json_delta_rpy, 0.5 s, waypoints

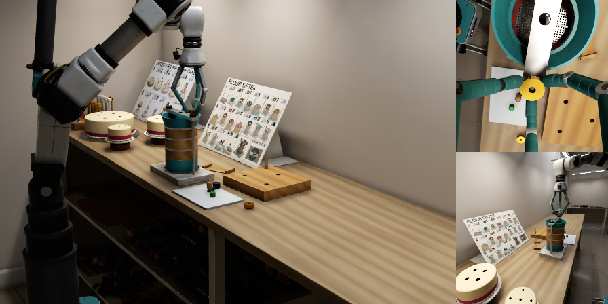R 480 79 247, 0 0 -100, 100 -6 0, 24, tips 0 -18 198, 16 10 199, -16 9 199. Base. Camera 4 -1943 674, 27 93 -26, 96 -28 0

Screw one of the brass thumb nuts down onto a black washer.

{"arm": {"position": {"x": 0.6, "y": 0.3, "z": 1.4}, "rotation": {"roll": -0.2, "pitch": 0.1, "yaw": -67.7}, "grip": 0.06, "thumb": {"thumb_x": 0.0, "thumb_y": 5.7, "thumb_z": -0.9}, "index": {"index_x": -7.8, "index_y": -5.3, "index_z": -3.0}, "middle": {"middle_x": 9.0, "middle_y": -6.0, "middle_z": -3.0}}}
